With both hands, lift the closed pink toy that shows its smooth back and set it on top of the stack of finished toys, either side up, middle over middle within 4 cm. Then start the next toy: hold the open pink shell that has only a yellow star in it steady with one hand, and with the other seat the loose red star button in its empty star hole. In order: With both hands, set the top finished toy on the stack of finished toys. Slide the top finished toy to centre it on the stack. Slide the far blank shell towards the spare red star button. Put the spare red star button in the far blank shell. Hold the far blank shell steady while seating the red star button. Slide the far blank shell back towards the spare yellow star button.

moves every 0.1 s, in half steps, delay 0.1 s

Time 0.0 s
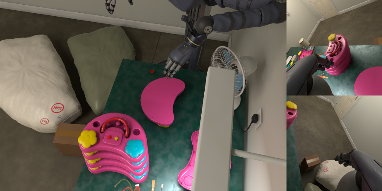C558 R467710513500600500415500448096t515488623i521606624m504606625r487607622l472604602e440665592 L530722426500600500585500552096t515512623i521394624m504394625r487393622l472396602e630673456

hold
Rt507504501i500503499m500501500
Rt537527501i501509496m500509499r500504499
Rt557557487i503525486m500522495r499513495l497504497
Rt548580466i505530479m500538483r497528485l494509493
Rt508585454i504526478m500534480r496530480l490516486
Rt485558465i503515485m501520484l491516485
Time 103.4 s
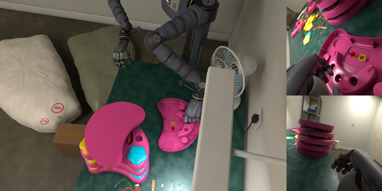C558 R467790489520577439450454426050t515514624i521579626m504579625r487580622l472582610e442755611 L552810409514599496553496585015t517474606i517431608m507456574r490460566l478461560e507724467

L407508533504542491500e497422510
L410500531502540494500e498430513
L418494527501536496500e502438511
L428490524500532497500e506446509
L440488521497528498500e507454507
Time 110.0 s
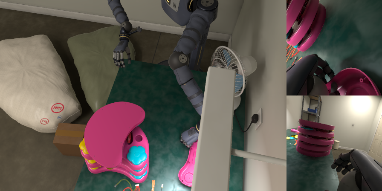C558 R467790489520577439450454426050t515514624i521579626m504579625r487580622l472582610e442755611 L553823377514598483598489516000t517464606i519449608m507455562r490457556l478459551e535733443

L515500479499504502500
L509500487
L505500494
hold
hold
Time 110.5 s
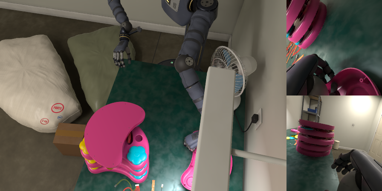C558 R467790489520577439450454426050t515514624i521579626m504579625r487580622l472582610e442755611 L556823373513598482599490513000t517464606i519449608m507455562r490457556l478459551e542735440

Lt502493497i502507496
Lt501498499i501503499
Lt499501500i498499500
Lt499502500i496498500
Lt499504501i498496500
Lt500505501i499495500
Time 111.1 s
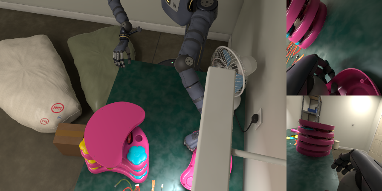C558 R467790489520577439450454426050t515514624i521579626m504579625r487580622l472582610e442755611 L556823373513598482599490513000t517465606i519448608m507455562r490457556l478459551e542735440

Lt500503500i499493500m500501505r500502504l500500503
Lt500499499m500501506l500501503
Lm500500507r500502507l501502506
Li500499499m500500506
Lm500500505r500500504l500500503
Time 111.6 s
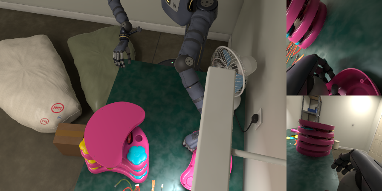C558 R467790489520577439450454426050t515514624i521579626m504579625r487580622l472582610e442755611 L556823373513598482599490513004t517467606i518440609m507456568r490459561l478460555e542735440

Lr500500502l500500502
Lr500500502
Lt500505500i499495500m499500501
L500492500t499513501i498487500m499500501r500500501
L500482500i498487500
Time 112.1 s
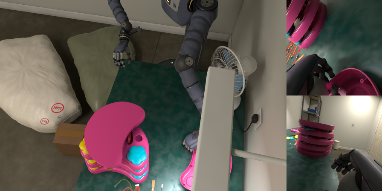C558 R467790489520577439450454426050t515514624i521579626m504579625r487580622l472582610e442755611 L556823373513598482599490513009t517470606i518436608m506456573r490460565l478461559e542735440

L500474500t500508501i499492500m500500501
L499470502t500503500l500500501
L496460505
L492450511
L482444531e455450517
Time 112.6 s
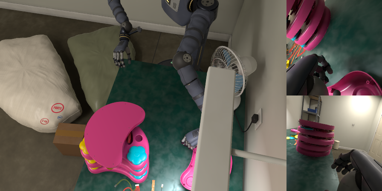C558 R467790489520577439450454426050t515514624i521579626m504579625r487580622l472582610e442755611 L556814373512598482599490513024t516480607i516426608m506456575r490460566l478461560e539730441

L472444549503500500500e443444528
L470448548501500498500e446452530
L477456538e459460529
L484470525500500500500
L491484516
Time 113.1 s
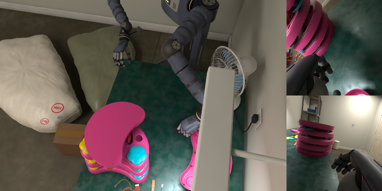C558 R467790489520577439450454426050t515514624i521579626m504579625r487580622l472582610e442755611 L549801384513597482599489513025t516480607i516426608m506456575r490460566l478461560e527717447

L495492506
L498498503
hold
hold
hold
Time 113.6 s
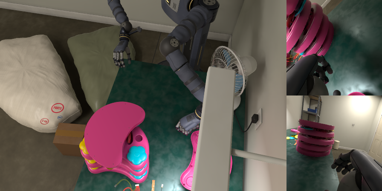C558 R467790489520577439450454426050t515514624i521579626m504579625r487580622l472582610e442755611 L548799385513598482599489513025t516480607i516426608m506456575r490460566l478461560e524715449

hold
hold
hold
hold
hold
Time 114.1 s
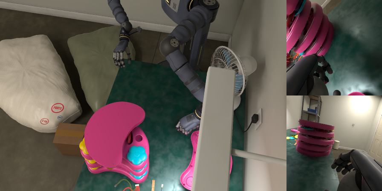C558 R467790489520577439450454426050t515514624i521579626m504579625r487580622l472582610e442755611 L548799385513598482599489513025t516480607i516426608m506456575r490460566l478461560e524715449

done
